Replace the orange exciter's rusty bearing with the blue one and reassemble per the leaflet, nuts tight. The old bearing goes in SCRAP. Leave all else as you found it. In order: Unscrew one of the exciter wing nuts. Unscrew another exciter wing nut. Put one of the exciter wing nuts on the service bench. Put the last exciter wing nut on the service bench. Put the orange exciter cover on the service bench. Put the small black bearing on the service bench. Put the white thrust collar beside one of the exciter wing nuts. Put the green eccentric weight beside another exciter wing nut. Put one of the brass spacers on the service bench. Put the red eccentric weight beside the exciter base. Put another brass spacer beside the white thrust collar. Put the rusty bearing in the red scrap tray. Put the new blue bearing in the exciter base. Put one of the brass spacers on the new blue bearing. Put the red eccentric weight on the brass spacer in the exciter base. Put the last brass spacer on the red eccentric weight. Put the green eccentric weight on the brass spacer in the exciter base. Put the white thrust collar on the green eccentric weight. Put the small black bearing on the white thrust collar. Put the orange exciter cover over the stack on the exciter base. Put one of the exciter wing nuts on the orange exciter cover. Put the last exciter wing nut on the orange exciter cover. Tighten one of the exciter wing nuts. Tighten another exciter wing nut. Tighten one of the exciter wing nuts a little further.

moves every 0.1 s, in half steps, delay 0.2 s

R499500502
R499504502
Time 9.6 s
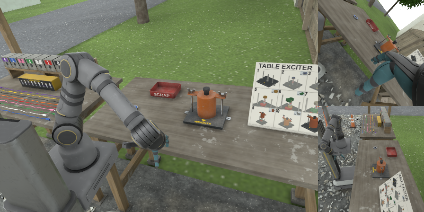C533 R483641391500600500530500596080t513490603i518589604m503590605e428560414

R501516503e500516500
R501532503e500534500
R501550503e502550501
R499564502e506558500
R500564500e504558499
R500560500e503558499
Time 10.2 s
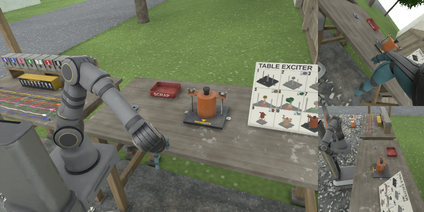C533 R483646391500600500530500596080t513490603i518589604m503590605e428564414

R502556501e500556500
R501554503e500556500
R501554503e500556500
R499554502e498556499
R499548502e494554500
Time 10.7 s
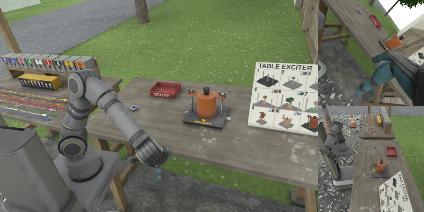C533 R483658391500600500529500596080t513490603i518589604m503590605e429576414

R499534502e492544499
hold
hold
hold
hold
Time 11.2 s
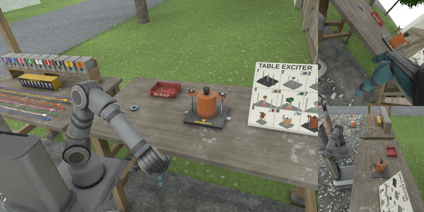C533 R483667391500600500530500596080t513490603i518589604m503590605e428586414

Rt503501501i500502499
Rt526517502i501508496m500506499
Rt547543492i503522487m500515496
Rt545566475i504528481m500529488
Rt516575462i504524481m500528486
Rt489559466i502513488
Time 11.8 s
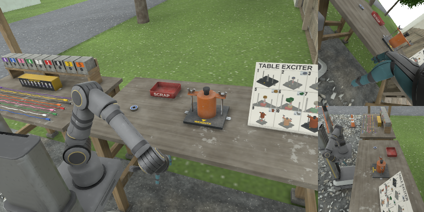C533 R483667391500600500530500596073t550516602i519602598m503601603e428586414

Ri501505495m500509492
Rt491509495i500502498m500505495
Rt496497504i495485513m500488508
Rt494484510i492457524m500445516
Rt485473509i493433520m501417491
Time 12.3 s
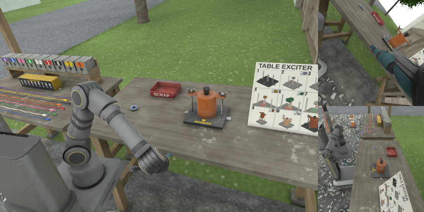C533 R483667391500600500530500596026t551584564i522619584m503626588e428586414

Rt476464501i497441508m502431467
Rt477469494i500465499m501466461
Rt483478494
hold
Rt497497498m500500497
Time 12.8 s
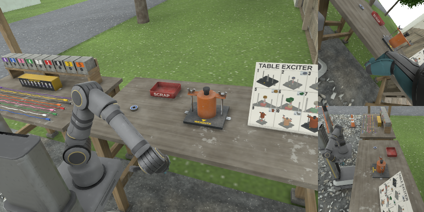C533 R483667391500600500529500596000t528549572i514548607m505538571e428586414

R503496503501504498500t498498499i500495499
R508488507503510497500
R513476511507518494500
R520464516507528492500
R525452518510536489500
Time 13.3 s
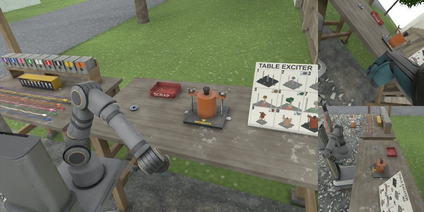C533 R484666392501600501532499595000t518537568i514541605m505537563e426585414

R531446520511540487500
R535442521514542486500
R537438522512544485500
R537436520513544488500
R540432519511544487500
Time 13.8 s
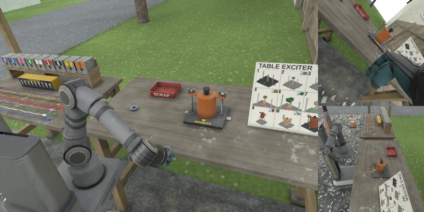C533 R489658395509599506552490585000t518537568i514540605m505537563e418582413

R543428518514544486500
R547422517512544485500
R550416514514544486500
R555408512512542485500
R560402509512542485500
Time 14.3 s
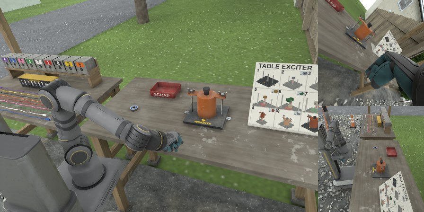C533 R498644399521597510574477563000t518537568i514540605m505537563e404580408

R564394504512540485500
R569390498511538487500
R572386490510534489500
R573388486508528490500
R571394481507522492500
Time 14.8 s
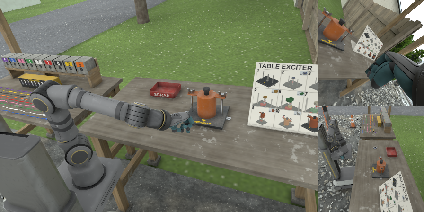C533 R511623400533594510586466537000t518537568i514540605m505537563e400579407

R563408480505516493500
R549428482
R533450486
R519472494501502498500
hold
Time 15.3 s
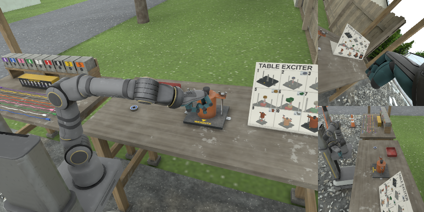C533 R524603396539592509589460521000t518537568i514540605m505537563e411580412

hold
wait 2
R499500502
hold
B499495499
B498486497
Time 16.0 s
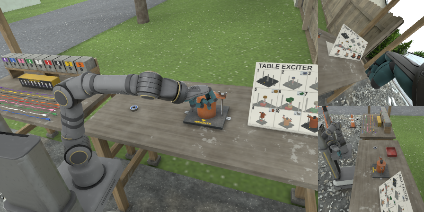C533 R527599395540591509589459520000t518537568i514540605m505537563e415581413

B496475495
B495465492
B493456490
B491447489
B490440488
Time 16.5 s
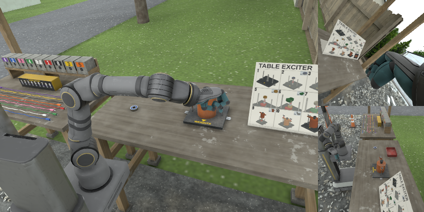C533 R536599388540591508589459519000t518537568i514540605m505537563e423581409

B489435486
B489433485
B489431485
B489431485
B489433486
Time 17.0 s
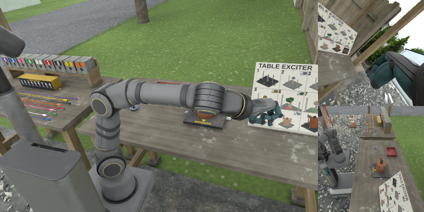C533 R565599365540591506590459515000t518537568i514540605m505537563e452581393

B490437486
B491443488
B492450489
B493458491
B495467493
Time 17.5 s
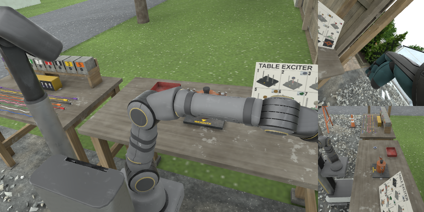C533 R593600342540591505591459510000t518537568i514540605m505537563e482581375

B496478495
B498489498
hold
hold
hold
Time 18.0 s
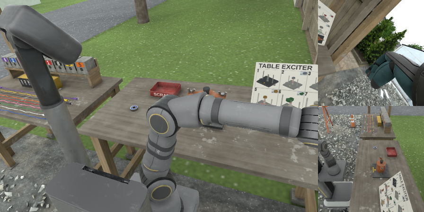C533 R604599332540591504591459508000t518537568i514540605m505537563e495581366

hold
R496504522499496502500
R489508547499490502500
R479514582499484504500
R472520605499480504500
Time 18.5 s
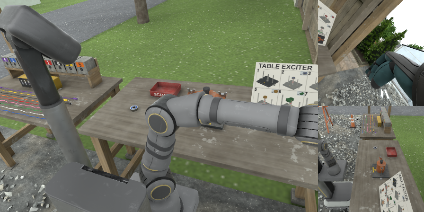C533 R603600334540591504591460509000t518537568i514540605m505537563e494581366

R468522622498476506500
R467524631498474506500
R466524633497472508500
R466526633497472508500
R466526633497472508500
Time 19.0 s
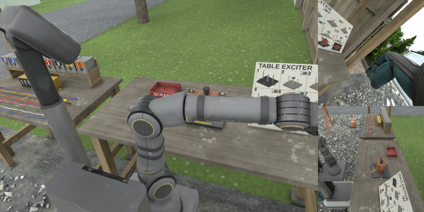C533 R597604356537593509590462524000t518537568i514540605m505537563e483579364

R466526634498474506500
R466526634498474506500
R466526634498472506500
R466526634497472508500
R466526633497472508500
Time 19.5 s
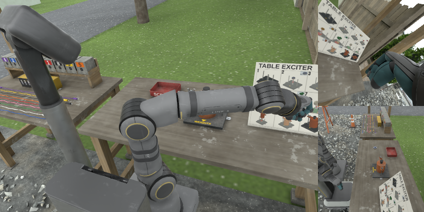C533 R589610386530594514584467543000t518537568i514540605m505537563e476580362

R466526633497474508500
R466526633498474506500
R466526633498474506500
R466526634498472506500
R466526634498472506500
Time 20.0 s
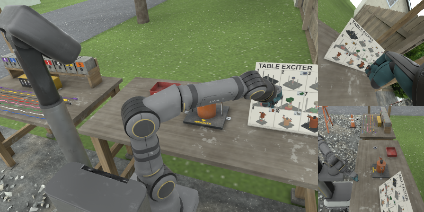C533 R583615411523596516577472557000t518537568i514540605m505537563e478579364

R466524634498472506500
R466526634500474506500
R466526633500474506500
R466526633498474506500
R466526633498472506500
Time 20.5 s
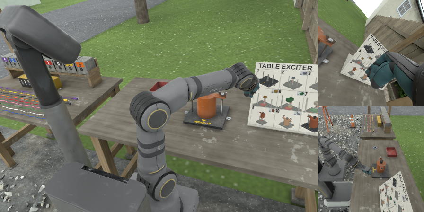C533 R575620438516597518566476571000t518537568i514540605m505537563e484579370

R466526633498472506500
R466526633498472506500
R468524629500474506500
R469524621500476506500
R475520597501480504500
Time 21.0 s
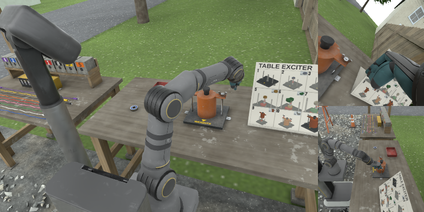C533 R568625465508598519552480583000t518537568i514540605m505537563e493582381

R481514574499486504500
R489508543499492502500
hold
hold
hold
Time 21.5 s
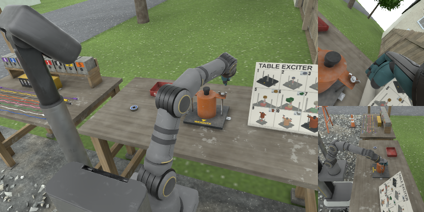C533 R564629482503598518542482589000t518537568i514540605m505537563e500587392

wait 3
R493506485
R485514471
R479524458
R479532458
R487542472
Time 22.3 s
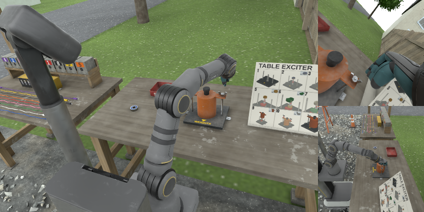C533 R562630480503598519542482589000t518537568i514540605m505537563e498585389

R493546485
R498544495
R501536498
R510524502
R517512506
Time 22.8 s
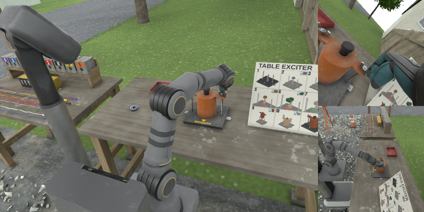C533 R559638475503598519542482589000t518537568i514540605m505537563e496584386

R524504511
R524500515
R520500520
R516500525501500498500
R510500531i499503501
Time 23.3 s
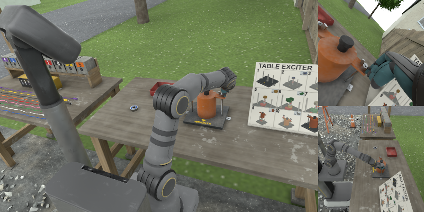C533 R562641477503598519542482589000t518537568i515538604m505537563e499585388

R500500534i499504501
R488500534
R474500531i499504502
R463500519i499505502
R458500504i499505502
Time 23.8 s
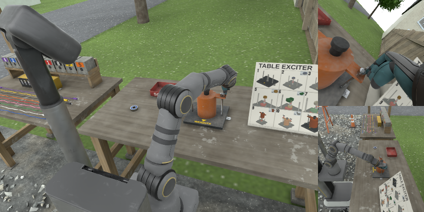C533 R563641483504598519542481589000t518537568i515539604m505537563e501588393

R460498487i500501500
R467498473
R481498463i501496499
R498498459i501494498
R516500461i501493498
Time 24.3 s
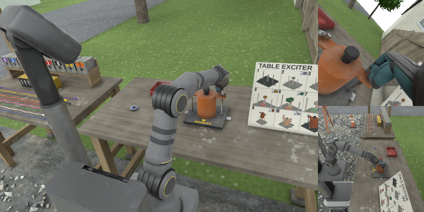C533 R557641483504598519542481589000t518537568i514546606m505537563e497586390

R531500467i501492498
R542498479i501492497
R547498494i500496499
R543498511i500499499
R535500526i500499499
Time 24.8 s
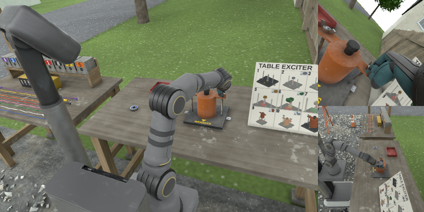C533 R558641476504598519542481589000t518537568i515539604m505537563e496584387

R520500537i500500499
R503500544i500502500
R486500539
R471500532i499503501
R462500518i499504501
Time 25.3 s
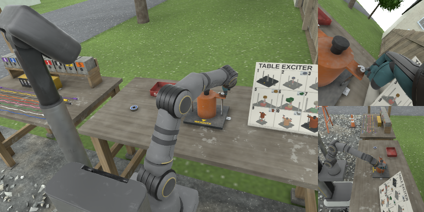C533 R564640480504598519542481589000t518536568i515535603m505537563e501587392

R454500504
R458500487i499502501
R465500472i499502501
R482500462i499504501
R499500457
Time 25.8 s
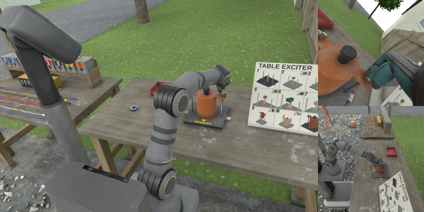C533 R558640484504598519542481589000t518536568i515539604m505537563e498586391

R518500462i499500500
R533500469i501494498
R547498481
R550498497
R543498516i500499500
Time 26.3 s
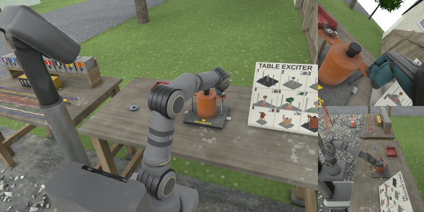C533 R557640477504598519542481589000t518537568i514543605m505537563e495584387

R534500529
R513500539i500501501
R498500540i499504501
R491500531i499505501
Ri499505502
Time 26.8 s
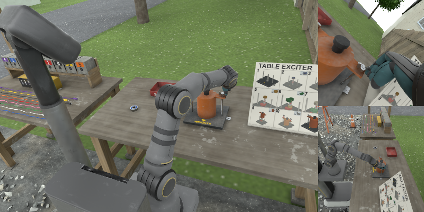C533 R564640479504598519542481589000t518537568i515537603m505537563e500587391

R497500508
Ri499502501
Ri499502500
hold
R493500506
R481500512i499503500
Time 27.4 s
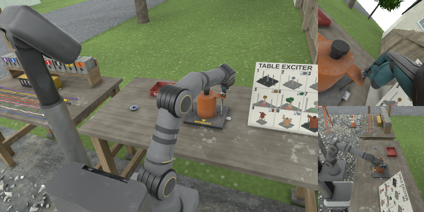C533 R563640483504598519542481589000t518537568i514541605m505537563e501588393

R468500512i499502500
R461500503
R462500488
R467498473
R481498463
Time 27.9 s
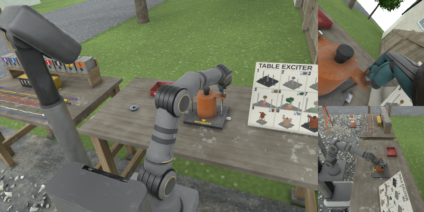C533 R560640484504598519542481589000t518537568i514540605m505537563e499587393

R496498458
R513500460
R527500467
R539498480
R544498495
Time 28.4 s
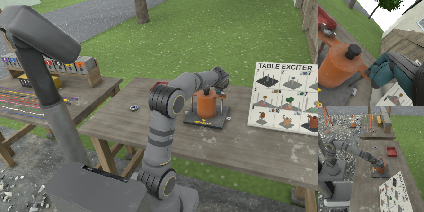C533 R556640478504598519542481589000t518537568i514541605m505537563e495584387

R545498512i499502501
R535500526
R520500537
R504500542i499505502
R487500542
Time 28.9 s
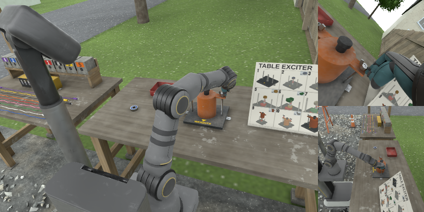C533 R563640477504598519542481589000t518537568i515538604m505537563e499586389

R473500533i499505501
R463500519
R457500501
R461498486i499504501
R468498471
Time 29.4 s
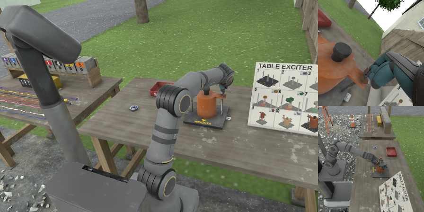C533 R561640484504598519542481589000t518537568i514541605m505537563e500588393

R484498462
R498498459i499500500
R516500461i500499500
R531500469i500498499
R545500480i500498499
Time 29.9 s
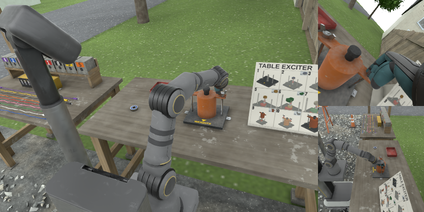C533 R556640480504598519542481589000t518537568i514545606m505537563e495584388

R550498497i500499500
R544500514i500498500
R535500528i500498500
R518500538i499500500
R499498542i500501500
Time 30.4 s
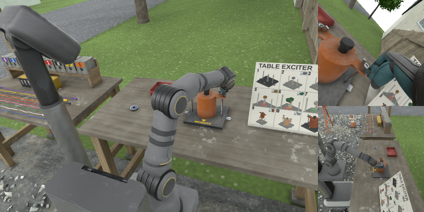C533 R562640476504598519542481589000t518537568i514540604m505537563e498585388

R484498537i500501500
R471500528
R463500514
R460498498i500501501
R464498483
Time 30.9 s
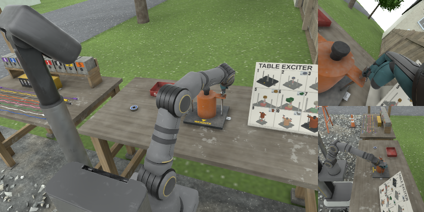C533 R562640484504598519542482589000t518537568i515538604m505537563e500588393

R473498469
R487500461i500501500
R504500459
R520500463
R534500472i500499500
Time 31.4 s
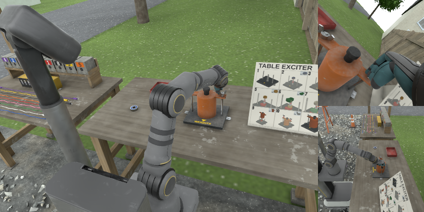C533 R555640481504598519542481589000t518537568i515539604m505537563e495585389

R540498489
R540498506i500499500
R533500514i500501500
hold
hold
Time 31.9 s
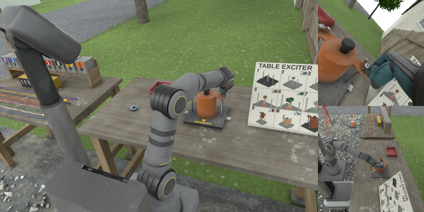C533 R561639476504598519542481589000t518537568i515539604m505537563e497585388

Ri499501500
hold
hold
R500482500
R499462502i500501501
R493444506500496500500
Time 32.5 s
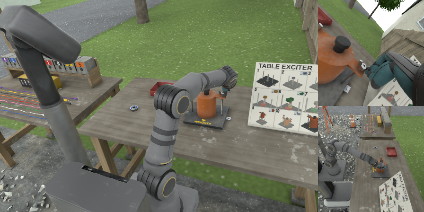C533 R564639477504598519542481589000t518537568i515538604m505537563e499586389

R481438512500492500500
R458440527500484500500i500502501
R436446542500480500500
R413458558500476500500
R400470564499474502500
